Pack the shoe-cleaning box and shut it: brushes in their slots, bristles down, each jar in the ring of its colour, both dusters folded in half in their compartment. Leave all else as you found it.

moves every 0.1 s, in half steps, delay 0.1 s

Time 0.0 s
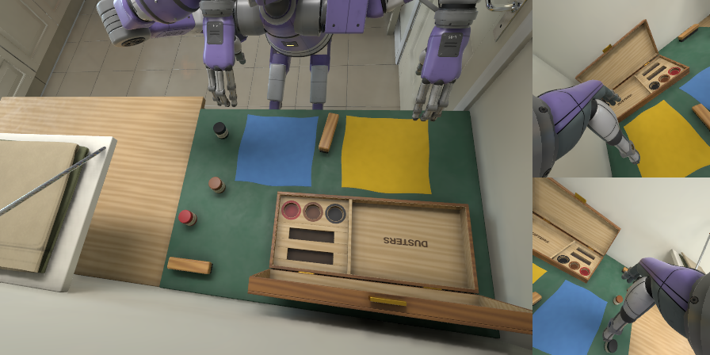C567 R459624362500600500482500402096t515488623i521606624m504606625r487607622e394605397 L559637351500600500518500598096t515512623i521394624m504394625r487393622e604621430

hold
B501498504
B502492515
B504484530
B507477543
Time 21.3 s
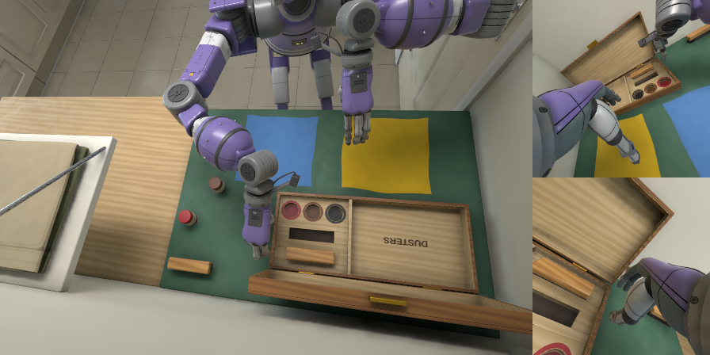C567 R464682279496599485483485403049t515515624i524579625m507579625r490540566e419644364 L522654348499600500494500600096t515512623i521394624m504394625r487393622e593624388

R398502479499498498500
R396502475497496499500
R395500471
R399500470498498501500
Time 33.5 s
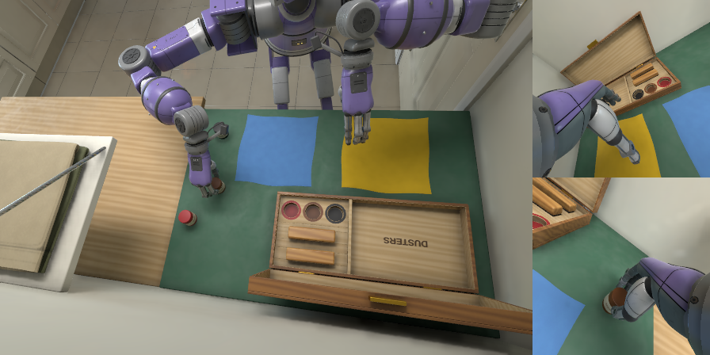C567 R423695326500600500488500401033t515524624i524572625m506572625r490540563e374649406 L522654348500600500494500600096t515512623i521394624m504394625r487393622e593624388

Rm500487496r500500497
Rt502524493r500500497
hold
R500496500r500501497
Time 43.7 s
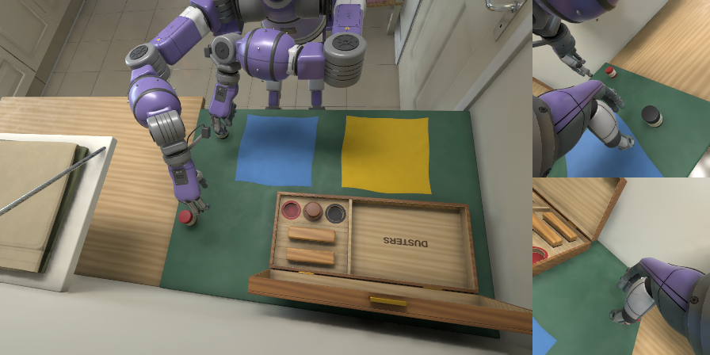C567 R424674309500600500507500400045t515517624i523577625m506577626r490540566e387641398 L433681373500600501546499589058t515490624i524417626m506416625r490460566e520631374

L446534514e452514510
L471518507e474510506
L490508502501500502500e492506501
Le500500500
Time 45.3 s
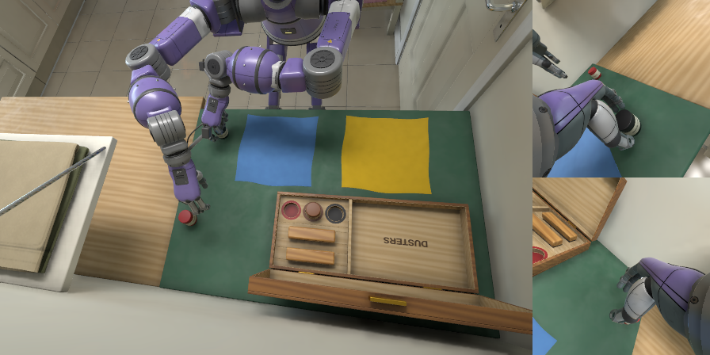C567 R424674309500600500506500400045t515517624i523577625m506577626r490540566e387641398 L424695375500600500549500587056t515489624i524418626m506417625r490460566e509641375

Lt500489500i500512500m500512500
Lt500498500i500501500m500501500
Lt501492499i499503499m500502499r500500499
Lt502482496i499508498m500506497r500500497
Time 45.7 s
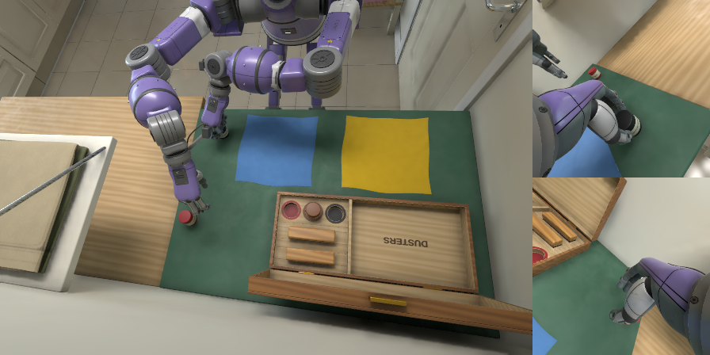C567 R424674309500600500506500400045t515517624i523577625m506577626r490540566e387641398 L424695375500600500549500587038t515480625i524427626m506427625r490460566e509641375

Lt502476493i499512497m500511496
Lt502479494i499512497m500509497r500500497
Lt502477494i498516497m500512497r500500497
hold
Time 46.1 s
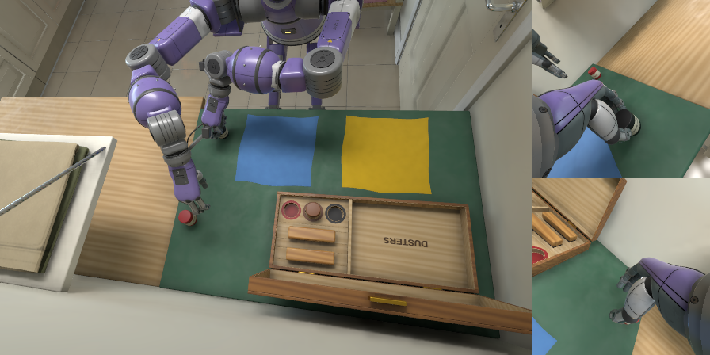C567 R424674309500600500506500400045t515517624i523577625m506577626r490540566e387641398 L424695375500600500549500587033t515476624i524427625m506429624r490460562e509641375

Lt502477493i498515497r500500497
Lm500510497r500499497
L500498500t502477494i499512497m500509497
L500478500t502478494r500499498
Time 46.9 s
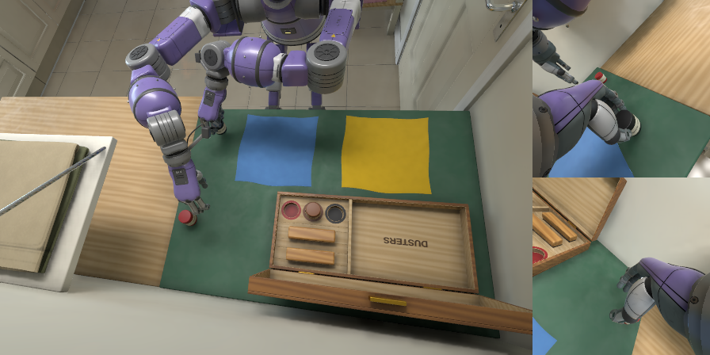C567 R424674309500600500506500400045t515517624i523577625m506577626r490540566e387641398 L426683374500600500549500587033t515477624i524429625m506430625r490458556e510637375

L569466439500498500500t502477494i499513497m499509497
L579490431t502476493m499510497
L580498429
L581500431t503476493i498513497
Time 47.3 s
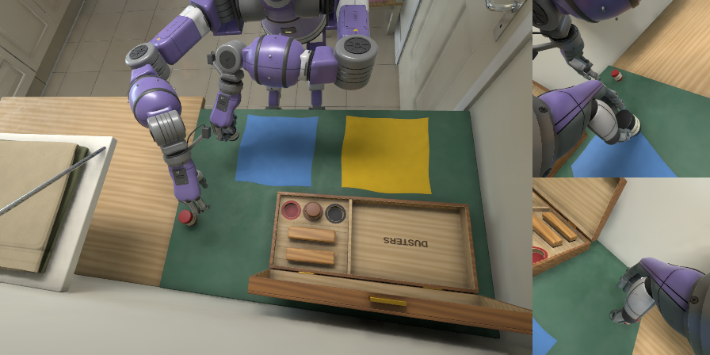C567 R424674309500600500506500400045t515517624i523577625m506577626r490540566e387641398 L441677361500600500548500588033t515477624i524429625m506430625r490457556e526633373

L581500431500498500500e584508502
L582500428e578504507
L582500428
L579498431t503477494
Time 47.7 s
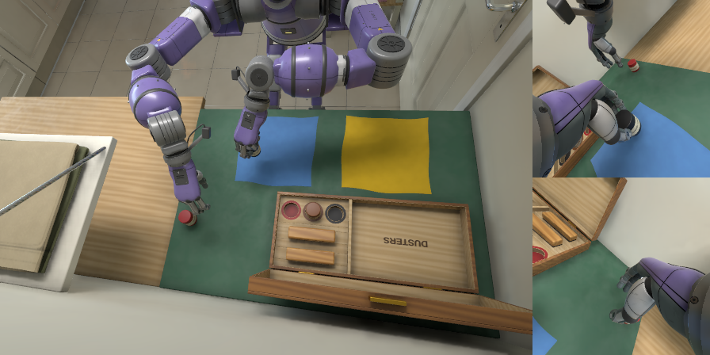C567 R424674309500600500506500400045t515517624i523577625m506577626r490540566e387642398 L459677346500600500547500588033t515477624i524428625m506430625r490457556e544636373

L579498431500498500500
L580500429
L580502429e551510517
L581500431t502478494m500509497e545504517
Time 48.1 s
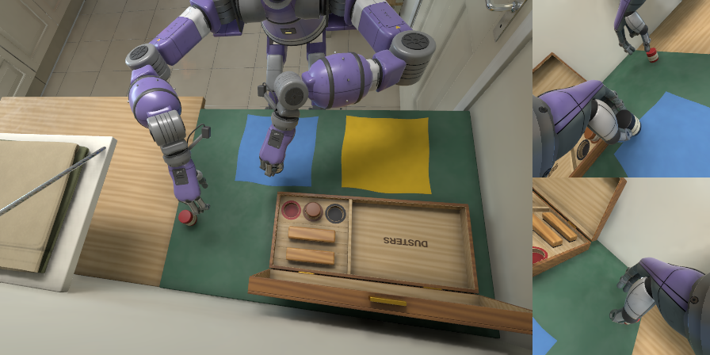C567 R424674309500600500506500400045t515517624i523577625m506577626r490540566e387642398 L476677331500600500547500588033t515477624i524428625m506430625r490457556e558639376

L579498431499498498500e535506514
L580500429e531506514
L579500431
L583500430498498501500
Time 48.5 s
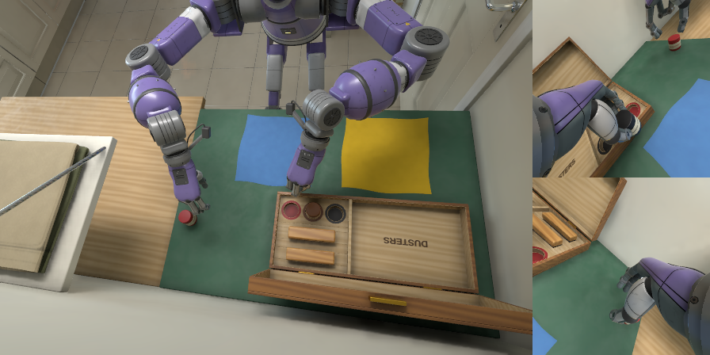C567 R424674309500600500506500400045t515517624i523577625m506577626r490540566e387641398 L494677316500600500546500589033t515477624i524428625m506430625r490457556e566640380

L579500431
L572512436500498500500
L562528444
L538542466
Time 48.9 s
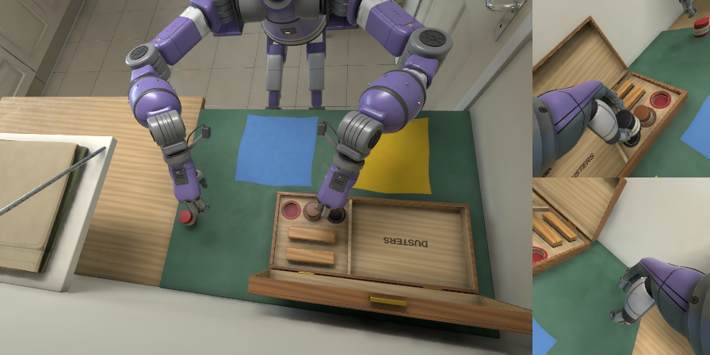C567 R424674309500600500506500400045t515517624i523577625m506577626r490540566e387641398 L510679303500600501545500589033t515477624i524428625m506430625r490457556e568643381

L516546485
L503534497e506510504
hold
hold
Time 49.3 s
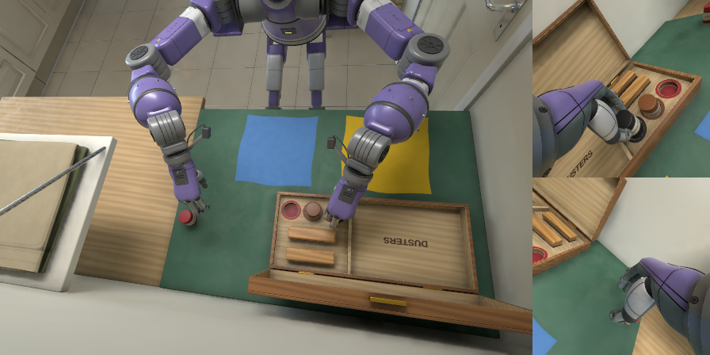C567 R424674309500600500506500400045t515517624i523577625m506577626r490540566e387641398 L514687299500600500545500589033t515477624i524428625m506430625r490457556e569647381

hold
L500500500
L501502502
L501506502501500497500
L501510502
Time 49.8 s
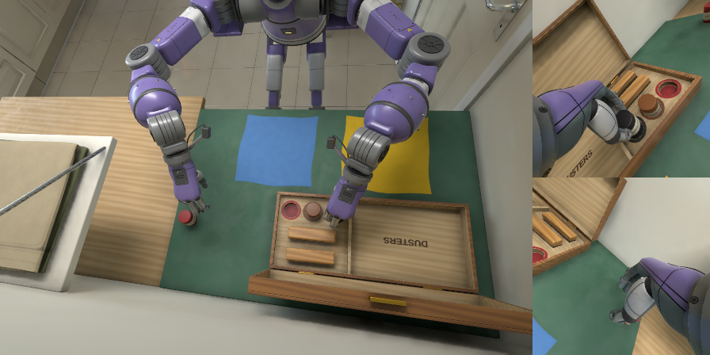C567 R424674309500600500506500400045t515517624i523577625m506577626r490540566e387641398 L514687300500600500545500589033t515477624i524428625m506430625r490457556e569647381

L501510502t501479494i498512497m500508498
L500510500
L500510500
L500512500
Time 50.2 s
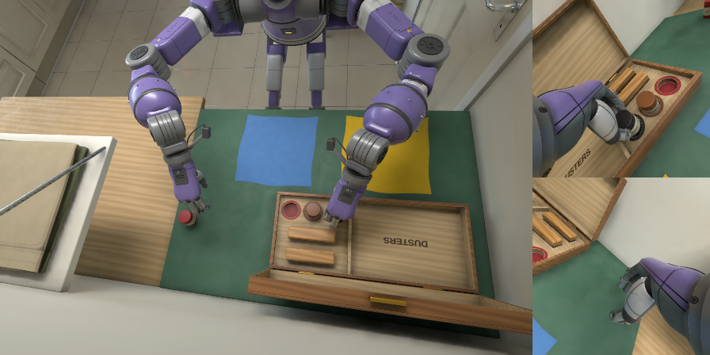C567 R424674309500600500506500400045t515517624i523577625m506577626r490540566e387641398 L514689300501600501545499589033t515477624i523428625m506429625r490457556e569647381

L500512500
L500512500
L500510500
L500506500
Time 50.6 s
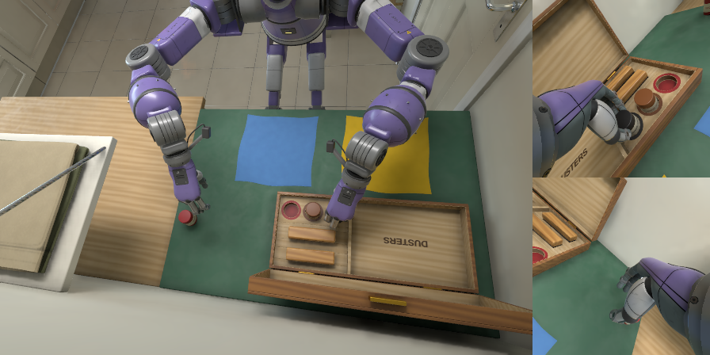C567 R424674309500600500506500400045t515517624i523577625m506577626r490540566e387642398 L514692300501600501545499589033t515477624i523428625m506429625r490457556e569649381

hold
hold
L500500500t502487497i499508498m500506498
Lt500498500i500501500m500501500
Lt500501500i500499500m500499500
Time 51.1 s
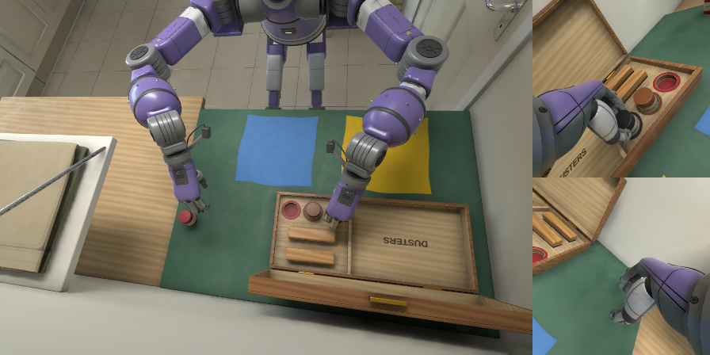C567 R424674309500600500506500400045t515517624i523577625m506577626r490540566e387642398 L514693300501600501545499589034t515477624i523428625m506429625r490457556e569649381

Lt500501500i500498500m500498500
Lt500501500i500498500m500497500
Lt500502500i500497500m500497500
Lt500504500i500496500m500496500r500501503
Li500498500r500501505
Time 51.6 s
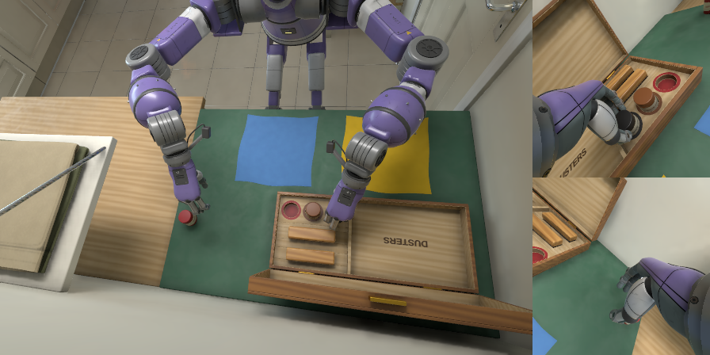C567 R424674309500600500506500400045t515517624i523577625m506577626r490540566e387642398 L514693300501600501545499589039t515480624i524425626m506426625r490457556e569649381

Lr500501505
Lr500501506
R497502499500504500500t500495500i500504500m500504500 L500490500r500501505
R490506495500510500500t500493500i500506500m500506500 L500468500
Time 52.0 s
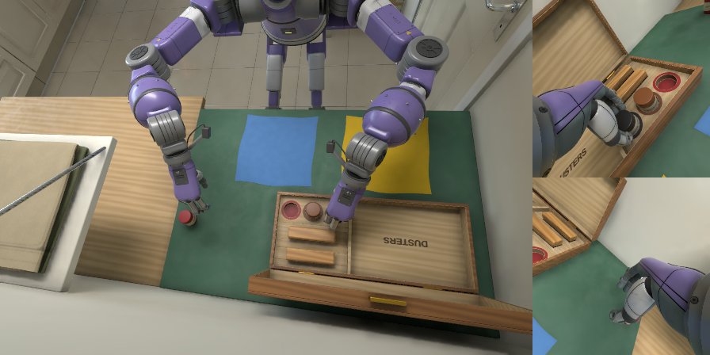C567 R424674309500600500506500400045t515517624i523577625m506577626r490540566e387642398 L514693300501600501545499589045t515483624i524423626m506423625r490459562e569649381

R479510491500518500500t500494500i500506500 L507448506500498500500
R470514488500528500500 L524438523500492500500r500500501
R465516488500532500500 L544438541500486500500e551470534
R465516488500534500500 L560452556500482500500e564474544
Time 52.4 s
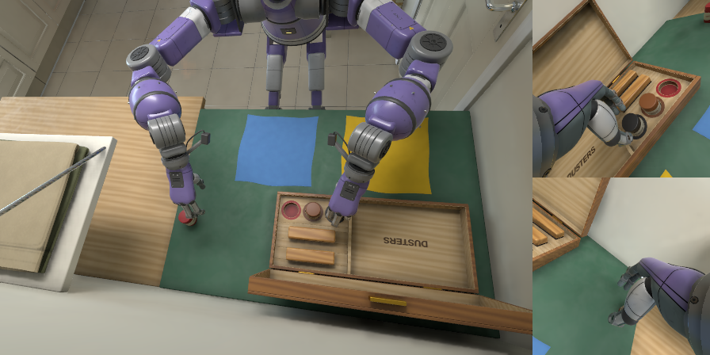C567 R420676307500600500493500400057t515511624i523583625m506583626r490540566e388642398 L516683302501600500543499590045t515483624i524423626m506423625r490459566e571645382

R467516487500534500500 L563466558500480500500e563486549
R466518485498534501500 L555476548501484502500e554490546
R462520485499534503500 L539484534501488502500e536498531
R455526483500532500500 L519494516e516500515
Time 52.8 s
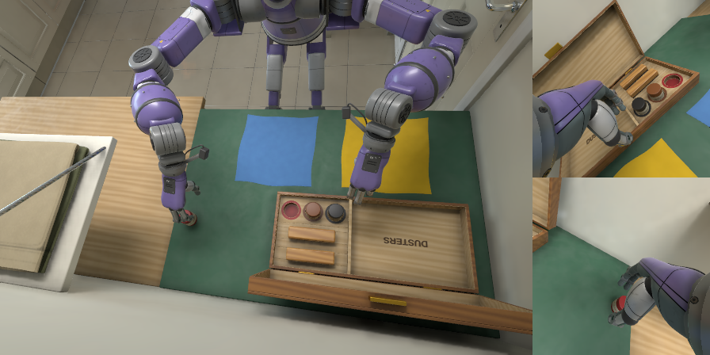C567 R413679304500600500469500405057t515511624i523583625m506583626r490540566e390642396 L528675313500600499530500595045t515484624i524423626m506423625r490459566e584641392

R452530482500524500500
R455530483500514500500
R467526487
hold
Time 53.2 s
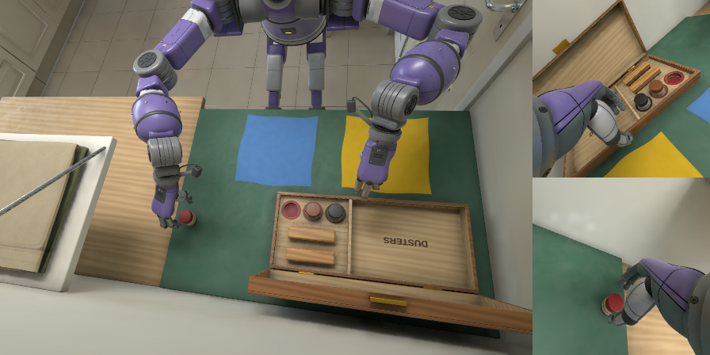C567 R403685301500600500452500412057t515511624i523583625m506583626r490540566e392644394 L531674315500600500528500596045t515484624i524423626m506423625r490459566e586641394

R496504500
hold
hold
R500516500
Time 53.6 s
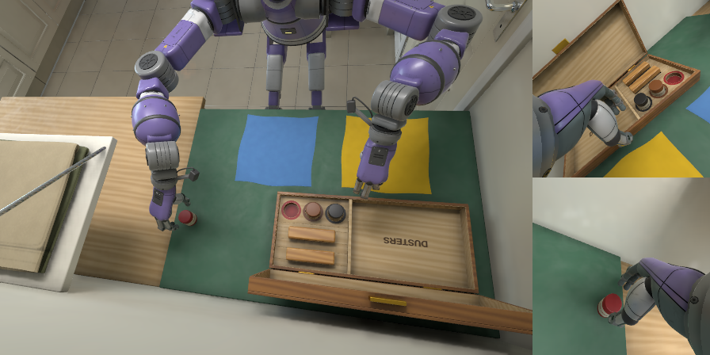C567 R401687300500600500452500412057t515511624i523583625m506583626r490540566e392645394 L531674315500600500528500596045t515484624i524423626m506423625r490459566e586641394

R500532500500502500500
R498536501
R500530500
R500520500
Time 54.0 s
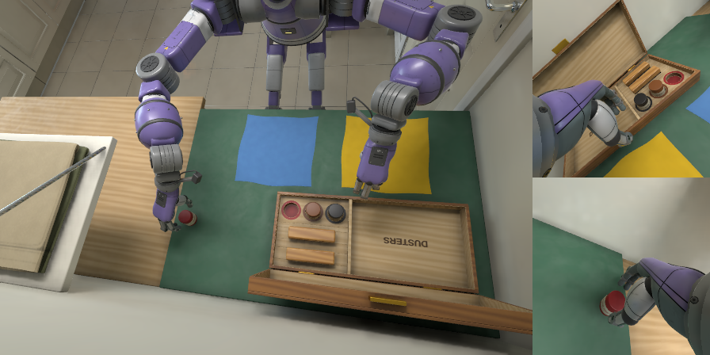C567 R401692300500600500451500413057t515511624i523583625m506583626r490540566e392648394 L531674315500600500528500596045t515484624i524423626m506423625r490459566e586641394

hold
hold
Rt500504500i500497500m500497500
Rt500510500i500492500m500491500
Rt500513500i500488500m500488500
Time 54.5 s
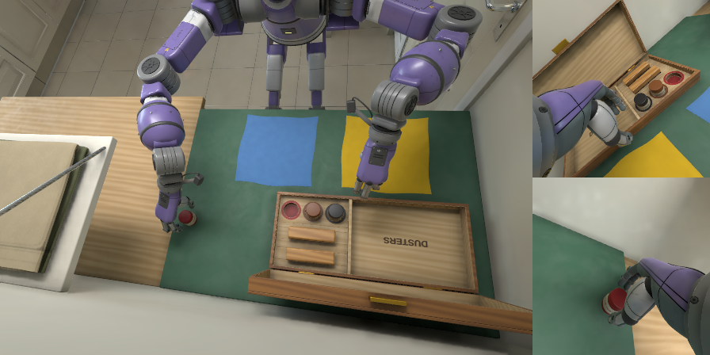C567 R401695300500600500451500413056t515511624i523583625m506582626r490540566e392649395 L531674315500600500528500596045t515484624i524423626m506423625r490459566e586641394

Rt500511500i500489500m500489500
Rt501506499i500497500m500497499
Rt501513497i500496499m500495498r500500497
Rt502523494i499492498m500491496
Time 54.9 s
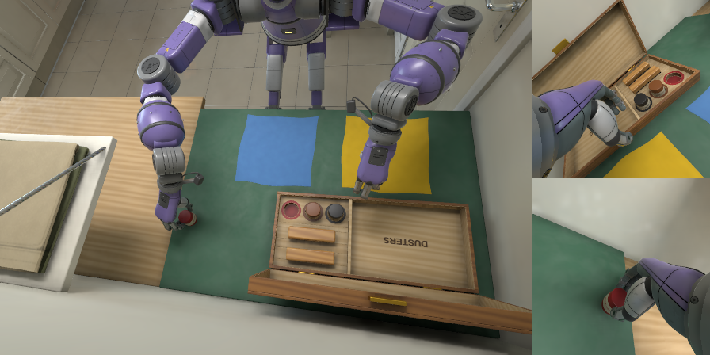C567 R401695300500600500451500413036t515521625i524572626m506572626r490540566e392649395 L531674315500600500528500596045t515484624i524423626m506423625r490459566e586641394

Rt502523493i499489497m500489496r500500497
Rt502524493i499486497m499486496r500500497
Rr500500497
Rr500500497
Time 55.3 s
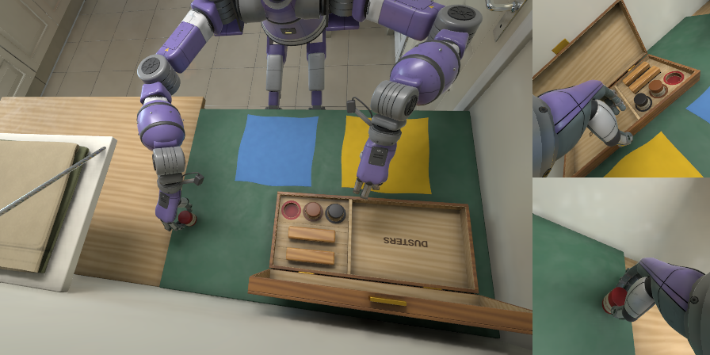C567 R401695300500600500451500413033t515524624i524572625m506572625r490540562e392649395 L531674315500600500528500596045t515484624i524423626m506423625r490459566e586641394

Ri498487497r500500497
hold
R500494500i498488497m500488496r500501498
R500472500
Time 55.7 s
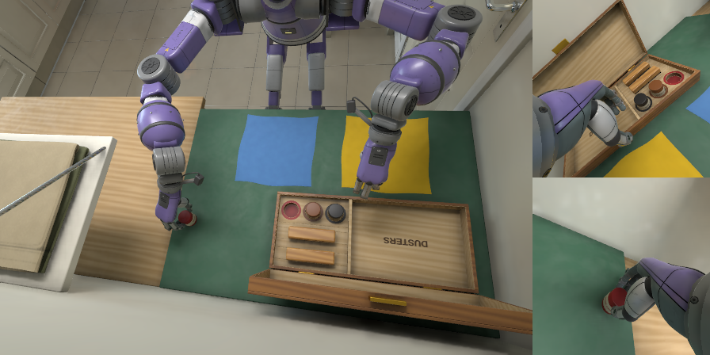C567 R401695300500600500451500413033t515523624i524572625m506571625r490540558e392649395 L531674315500600500528500596045t515484624i524423626m506423625r490459566e586641394

R504444500
R520422501500496500500t502523493r500501498
R541420501500494500500
R569442502500490500500
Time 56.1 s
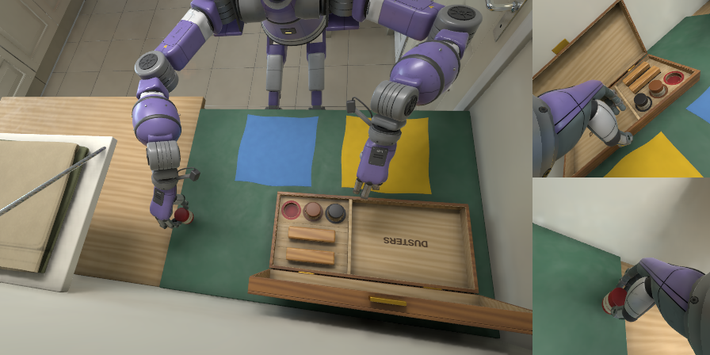C567 R403685300500600500452500412033t515523624i524572625m506571625r490542557e393644394 L531674315500600500528500596045t515484624i524423626m506423625r490459566e586641394

R592472501501488502500
R605490501501486502500
R608498502500484500500
R607500504499484498500
